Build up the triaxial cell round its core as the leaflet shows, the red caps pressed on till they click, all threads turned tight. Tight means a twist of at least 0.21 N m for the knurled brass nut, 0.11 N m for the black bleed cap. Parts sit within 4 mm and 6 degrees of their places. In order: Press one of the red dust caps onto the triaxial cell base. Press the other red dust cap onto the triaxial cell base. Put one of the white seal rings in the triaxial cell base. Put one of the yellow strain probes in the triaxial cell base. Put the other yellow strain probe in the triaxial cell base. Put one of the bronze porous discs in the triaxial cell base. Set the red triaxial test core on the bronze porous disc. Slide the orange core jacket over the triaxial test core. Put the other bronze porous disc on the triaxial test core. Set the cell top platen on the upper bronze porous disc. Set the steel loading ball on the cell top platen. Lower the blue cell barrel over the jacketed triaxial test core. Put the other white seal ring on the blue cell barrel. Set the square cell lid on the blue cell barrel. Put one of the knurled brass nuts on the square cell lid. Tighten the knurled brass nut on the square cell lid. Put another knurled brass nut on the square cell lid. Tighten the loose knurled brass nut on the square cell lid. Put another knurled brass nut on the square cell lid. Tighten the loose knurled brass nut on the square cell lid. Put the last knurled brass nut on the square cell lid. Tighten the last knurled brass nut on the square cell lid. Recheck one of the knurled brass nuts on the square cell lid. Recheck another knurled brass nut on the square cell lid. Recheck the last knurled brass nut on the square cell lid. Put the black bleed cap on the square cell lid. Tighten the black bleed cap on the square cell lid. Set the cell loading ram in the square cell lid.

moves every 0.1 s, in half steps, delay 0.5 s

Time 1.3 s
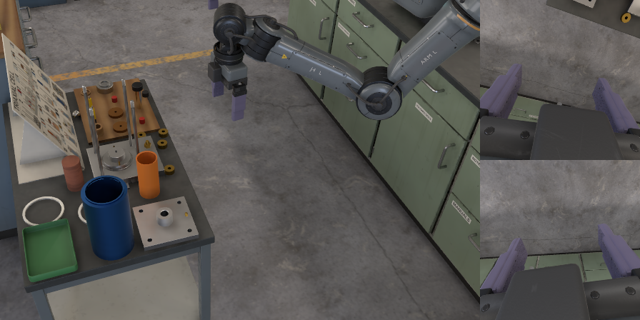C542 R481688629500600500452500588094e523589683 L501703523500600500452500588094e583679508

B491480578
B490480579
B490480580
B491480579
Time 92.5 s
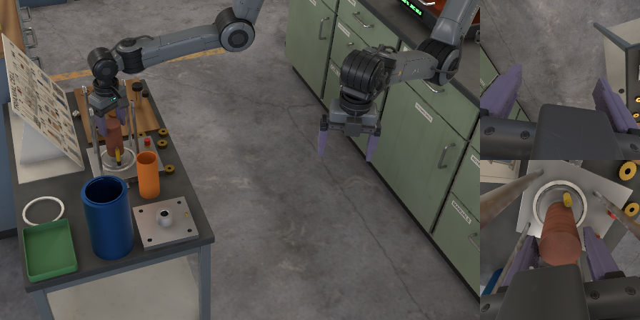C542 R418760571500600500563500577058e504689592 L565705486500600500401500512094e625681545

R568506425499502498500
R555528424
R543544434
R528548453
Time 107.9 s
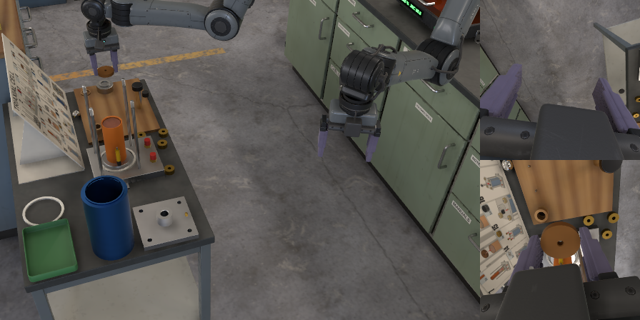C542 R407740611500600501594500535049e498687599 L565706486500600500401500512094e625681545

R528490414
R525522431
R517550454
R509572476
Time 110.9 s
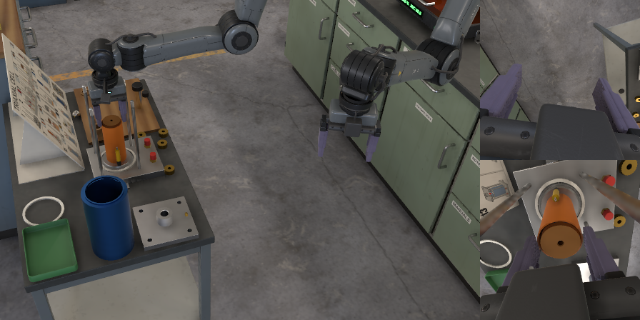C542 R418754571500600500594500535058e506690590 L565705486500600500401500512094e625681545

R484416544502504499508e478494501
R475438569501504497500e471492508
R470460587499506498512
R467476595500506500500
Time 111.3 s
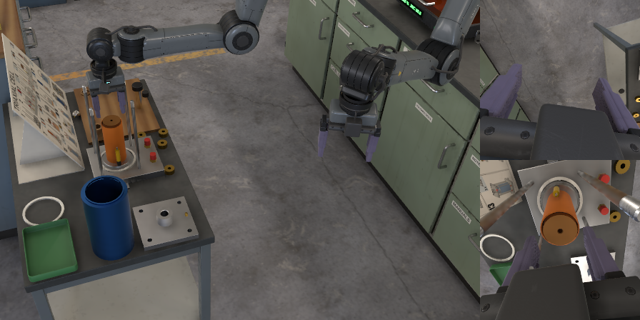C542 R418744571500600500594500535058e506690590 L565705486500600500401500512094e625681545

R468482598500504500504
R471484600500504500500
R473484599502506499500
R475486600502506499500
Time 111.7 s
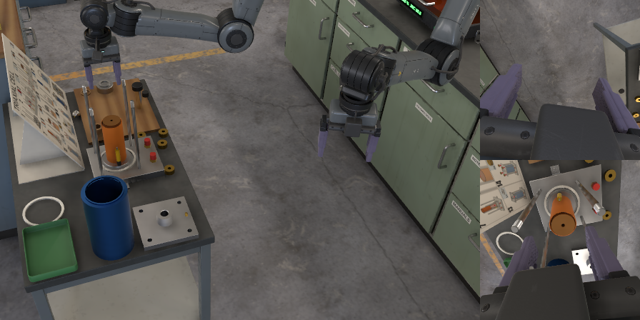C542 R413725583500600500595500532070e501688592 L565705485500600500401500512094e625681545

R478484601501504502500
R478484601501504502500
R478484601500506500500
R478484601502506499500
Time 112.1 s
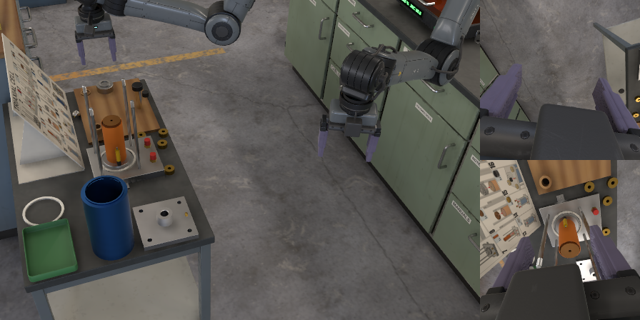C542 R406721605500600499596500528074e493685598 L565705486500600500401500512094e625681545

R478484601502504499500
R478484601501504502500
R480484600501504502500
R481486593502504499500
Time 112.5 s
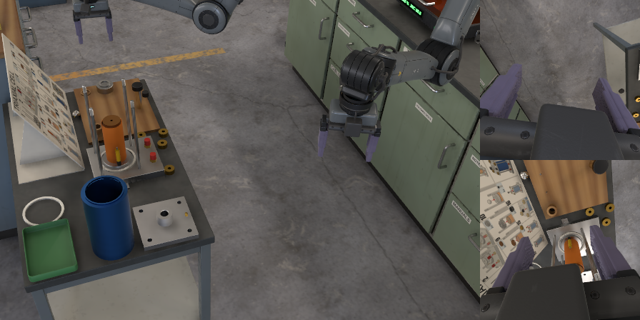C542 R401718624500600499597500525074e488682604 L565705486500600500401500512094e625681545

R482488584502504499500
R486490563
R492492543
R496496521
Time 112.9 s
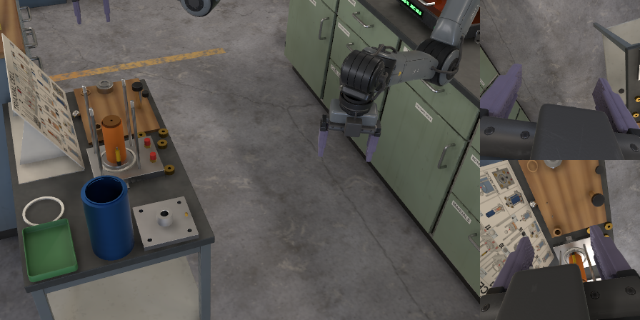C542 R396714650500600499598500521074e478672617 L565705486500600500401500512094e625681545

hold
hold
hold
hold
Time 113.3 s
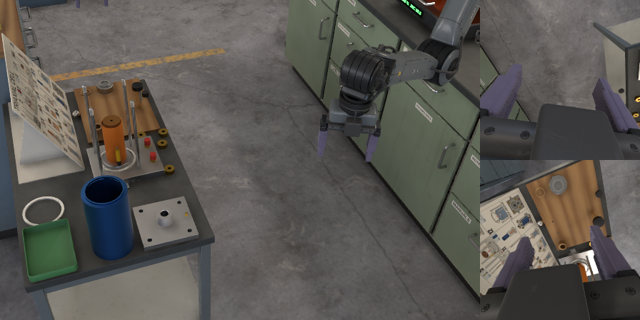C542 R392711666500600500598500519074e472663625 L565705486500600500401500512094e625681545

R500502500
R500506500 L500504500
R500512500e501512502 L500512500e500512500
R500520500e501524502 L500522500e500524500
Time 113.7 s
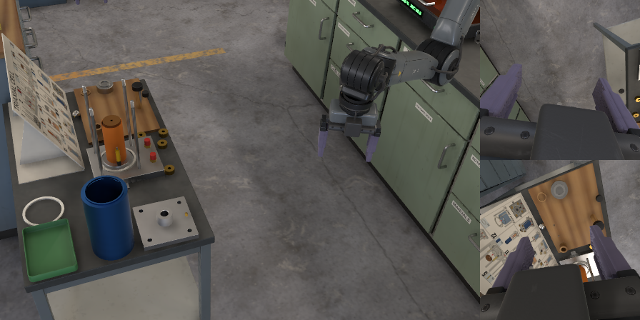C542 R392711667500600500598500519074e472663626 L565705486500600500401500512094e625681545

R500530500e500532500 L500530500e500532500
R500536500e500538500 L500536500e500536500
R500544500e502542499 L500544500e501542502
R500552500e502544499 L500550500e502544504
R500552500e502544499 L500550500e501544502
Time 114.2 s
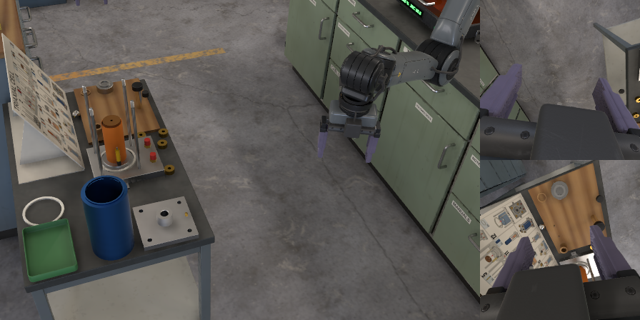C542 R391713667500600500598500519074e472664626 L565707485500600500401500512094e625682545

R500546500e502544499 L500548500e503544501
R500542500e502544499 L500544500e502542499
R500540500e502542499 L500540500e500542500
R500542500e501542502 L500540500e500542500
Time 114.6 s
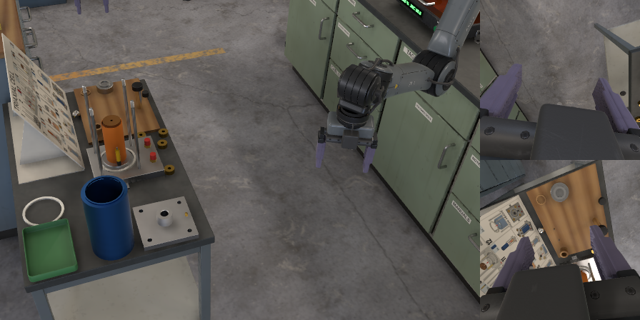C542 R392722667500600500598500519074e472674626 L565717486500600500401500512094e625693546

R500542500e501542502 L500542500e501542502
R500542500e502542499 L500544500e501542502
R500540500e502542499 L500540500e500542500
R500542500e500542500 L500540500e502542499
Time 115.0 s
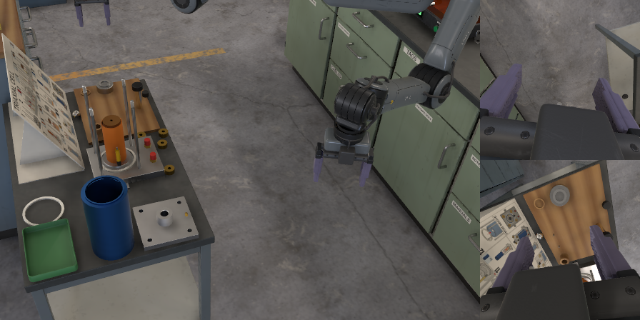C542 R392733667500600500598500519074e472684626 L565727486500600500401500512094e625702546

R500540500e500542500 L500540500e502542499
R500540500e500542500 L500542500e500542500
R500542500e500542500 L500542500e501542502
R500540500e500542500 L500540500e500542500
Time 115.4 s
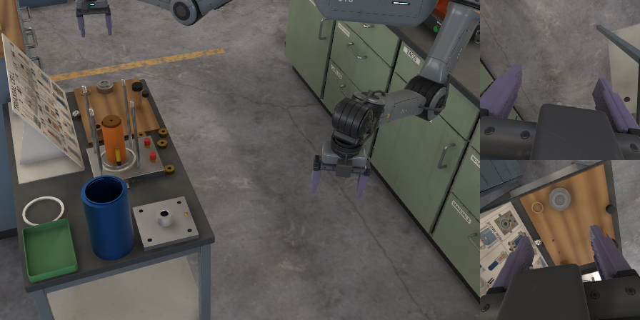C542 R392742667500600500598500519074e472693626 L565737486500600500401500512094e625712546

R500544500e500542500 L500542500e500542500
R500540500e500542500 L500540500e500542500
R500540500e500542500 L500542500e500542500
R500544500e500542500 L500544500e500542500
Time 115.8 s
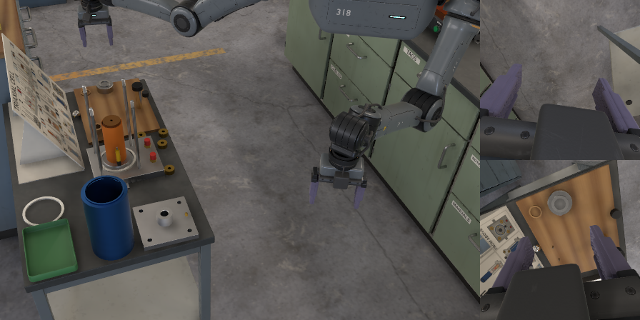C542 R392751667500600500598500519074e472702626 L565746485500600500401500512094e625721546

R500542500e500542500 L500540500e500542500
R500540500e500542500 L500540500e500542500
R500540500e500542500 L500542500e500542500
R500542500e500542500 L500542500e500542500
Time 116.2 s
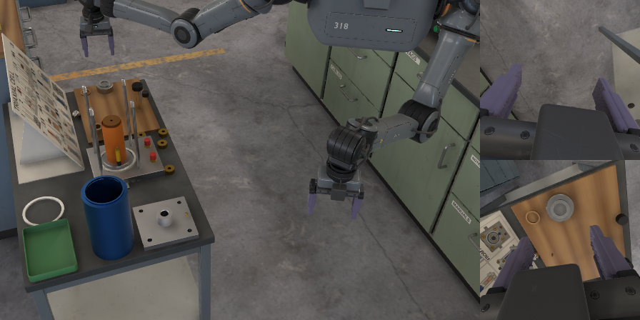C542 R392760667500600500598500519074e472709626 L565754486500600500401500512094e625728546

R500540500e500542500 L500540500e500542500
R500534500e500542500 L500534500e499540498
R500526500e500538500 L500526500e498536496
R500518500e500524500 L500518500e499524498
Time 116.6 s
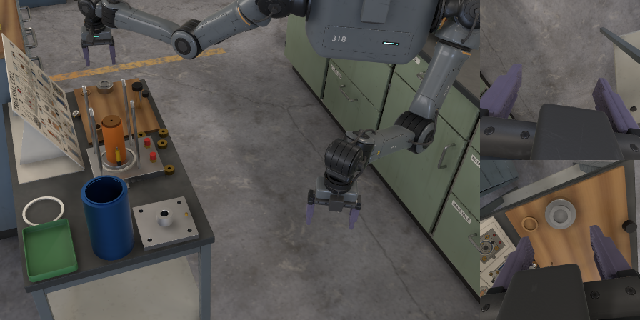C542 R392770667500600500598500519074e472721626 L565764485500600500401500512094e625740546

R500510500
hold
R500502500
hold
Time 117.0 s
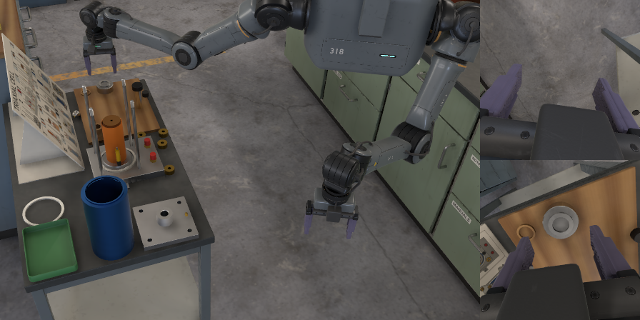C542 R392778667500600500598500519074e472730626 L565773486500600500401500512094e625749545

L500502500
hold
R500514500
R500534500
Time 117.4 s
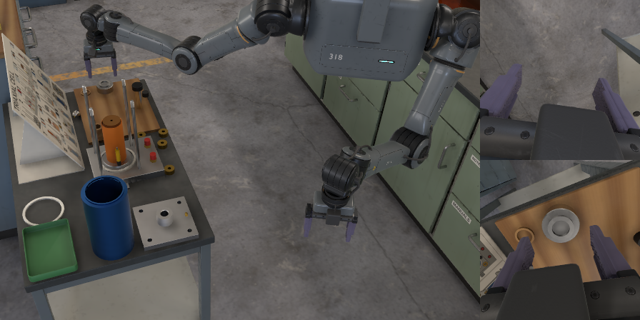C542 R392780667500600500598500519074e472731626 L565774485500600500401500512094e625750545

R502544499
R502542499499502503475
R502538499
R502534499500500500500
R500522500
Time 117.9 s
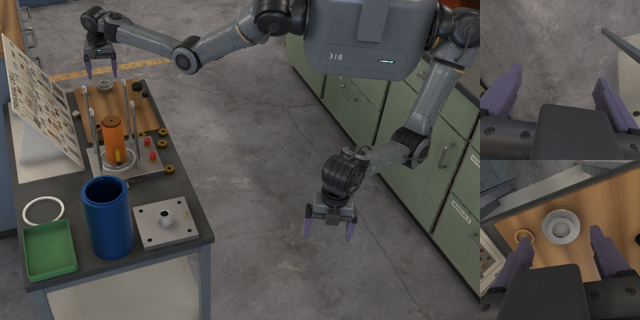C542 R392782667500600500598500519074e472731626 L565774486500600500401500512094e625750545

hold
hold
hold
R500510500500500500490
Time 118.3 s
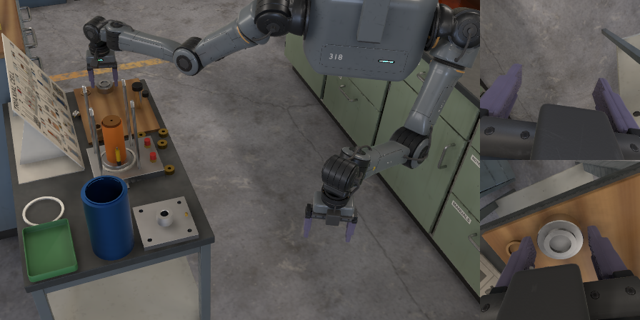C542 R392791667500600499598501518062e473732626 L565774485500600500401500512094e625750545

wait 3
R500506500 L500494500
R500496500e501488502 L500486500e500488500
R500484500e501476502 L500478500e500476500
R498468501e500466500 L500470500e501466502
R496458502e500462500 L498464501e500462500
R496446502e500460500 L496456502e499460498
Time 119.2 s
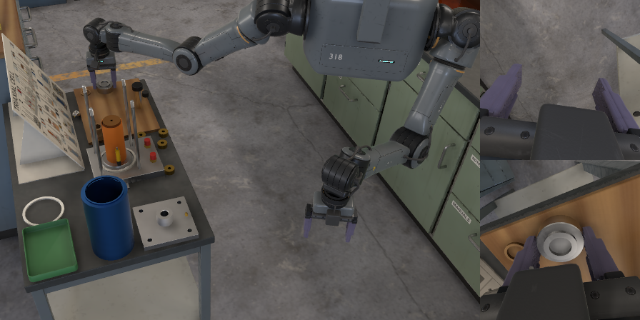C542 R392792667500600499598500518057e472732626 L565774486500600500401500512094e625750545

R498444501e502462499 L498452501e499458498
R500450500e502462499 L500454500e499458498
R500458500e500460500 L500458500e500460500
R498458501e500460500 L500462500e500460500
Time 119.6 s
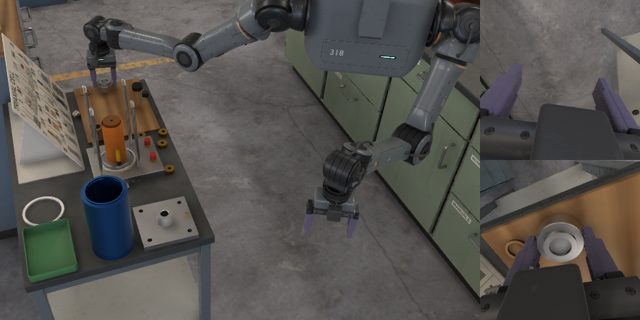C542 R392789667500600500598500518057e473728626 L565769485500600500401500512094e625745545

R498460501e500460500 L498464501e501462502
R498458501e500460500 L498462501e500460500
R498456501e500460500 L498460501e500460500
R498456501e500460500 L500462500e500460500
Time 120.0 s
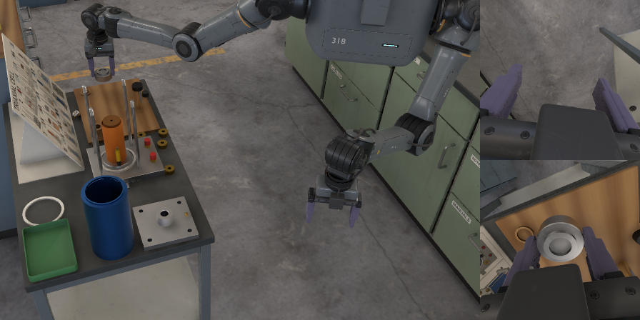C542 R392777667500600500598500518057e473717626 L565758485500600500401500512094e625734545

R498460501e500460500 L500462500e501460502
R500458500e500460500 L500460500e500460500
R500458500e500460500 L498460501e500460500
R498458501e500460500 L498462501e500460500
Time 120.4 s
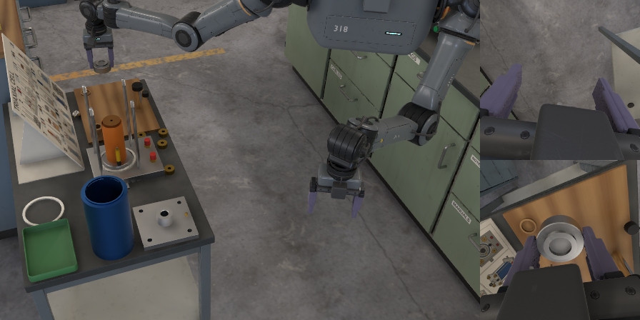C542 R392768667500600500598500518057e473708626 L565749486500600500401500512094e625725545

R498456501e500460500 L498462501e500460500
R498456501e500460500 L500462500e500460500
R498458501e500460500 L500460500e500460500
R500460500e500460500 L500462500e500460500
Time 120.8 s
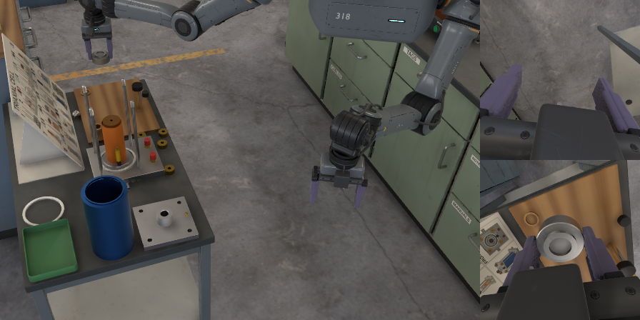C542 R392759667500600500598500518057e473699626 L565740485500600500401500512094e625716545

R498458501e500460500 L498460501e500460500
R498458501e500462500 L498460501e500460500
R498458501e500462500 L498460501e500462500
R500458500e502462499 L500462500e501462502
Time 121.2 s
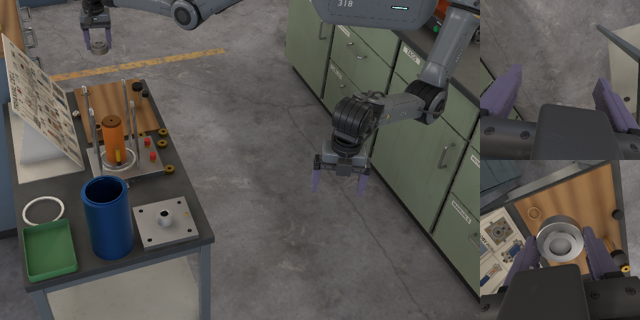C542 R392751667500600500598500518057e473692626 L565733486500600500401500512094e625709545

R500458500e500460500 L500462500e501460502
R498458501e500460500 L498460501e500460500
R498458501e500462500 L498462501e500462500
R498458501e500462500 L498462501e500462500
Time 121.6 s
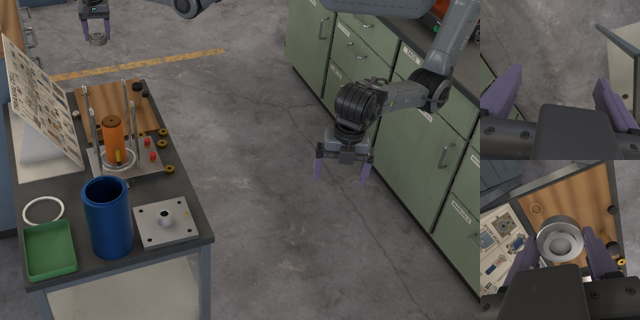C542 R392743667500600500598500518057e473683626 L565724486500600500401500512094e625701545

R500462500e500462500 L500466500e501462502
R500468500e500460500 L500470500e502462504
R498476501e500466500 L500478500e503468503
R498484501e500480500 L500488500e503482501
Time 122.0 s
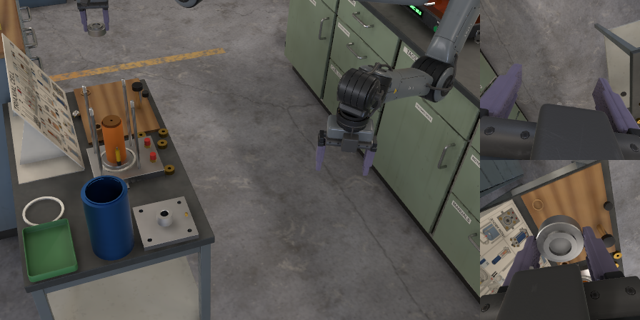C542 R392733667500600500598500518057e473673626 L565714486500600500401500512094e625690545

hold
hold
hold
hold
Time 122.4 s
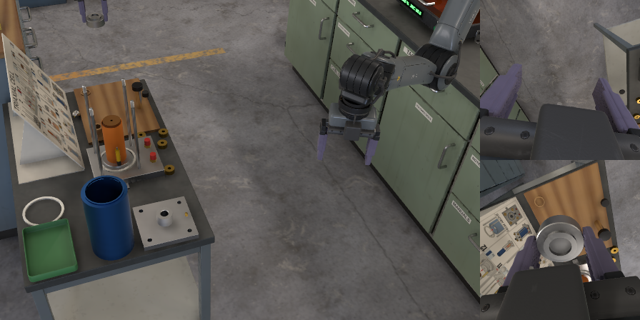C542 R392726667500600500598500518057e472664626 L565706486500600500401500512094e625682545

hold
R502494475
R508494449
R516498421
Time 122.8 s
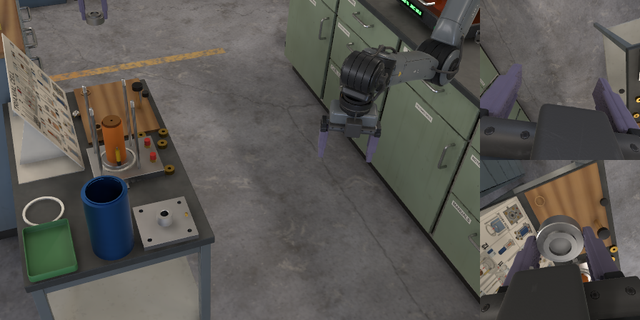C542 R392725667500600500598500518057e473663626 L565706486500600500401500512094e625681545

R520498404
R520498395
R520498395
R520498395
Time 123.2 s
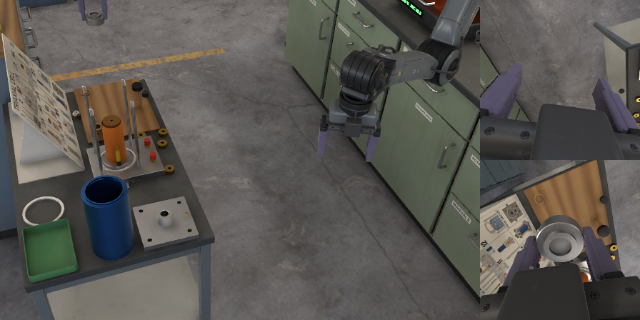C542 R393724662500600500598500518057e475668623 L565706486500600500401500512094e625681545

R520498395
R519498398
R519498398
R521498397
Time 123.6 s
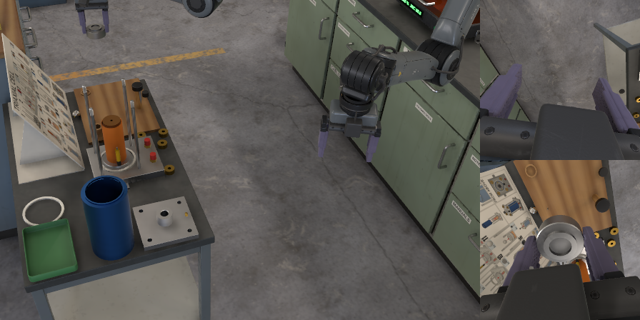C542 R398724643499600500598501518057e482676614 L565706485500600500401500512094e625681545

R523498397
R524498398e529514466
R527498399e527512467
R530500398
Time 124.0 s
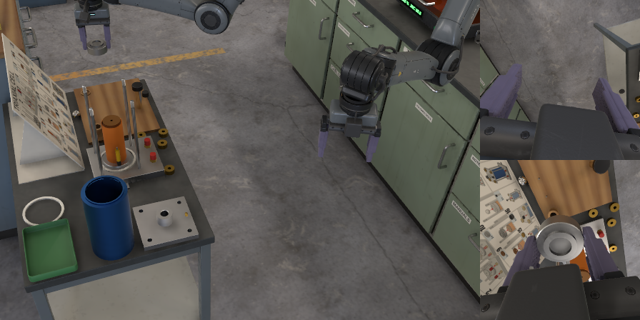C542 R403724620499600500598501518057e490683604 L565706486500600500401500512094e625681545

R532504402
R531522410
R526542424
R517564449
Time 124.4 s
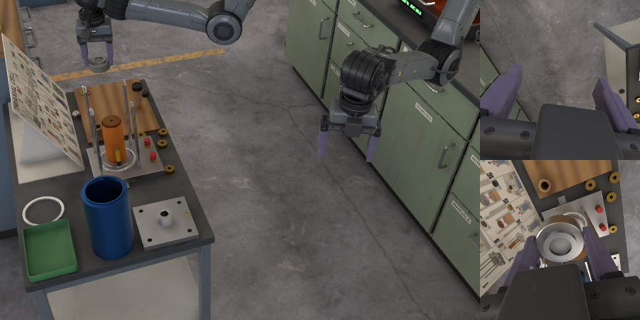C542 R408724597499600500598501518057e497687597 L565706486500600500401500512094e625681545

R507574475
R501562493 L498500501
R498542501
R499520503
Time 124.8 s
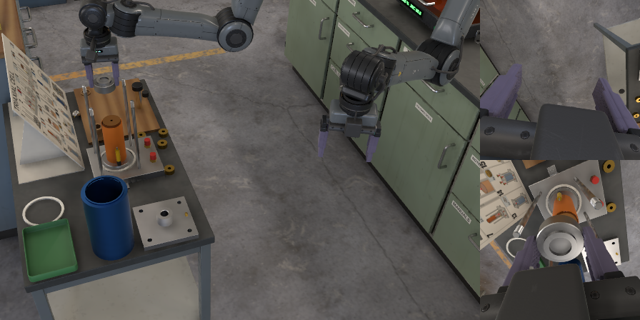C542 R416728576500600500598500518057e503689592 L565706486500600500401500512094e625681545

hold
R498498501
hold
R498498501
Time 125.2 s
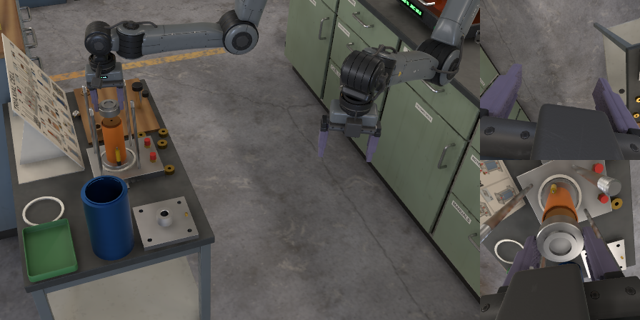C542 R417744571500600500598500518057e506690590 L565706486500600500401500512094e625681545

R500508500
R501518502
R501520502502500499500
R500516500
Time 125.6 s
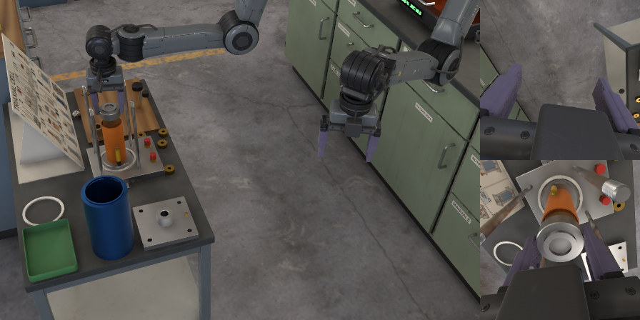C542 R417745571500600500598500518057e506690590 L565706486500600500401500512094e625681545

R497512499
R498510501
hold
R500498500
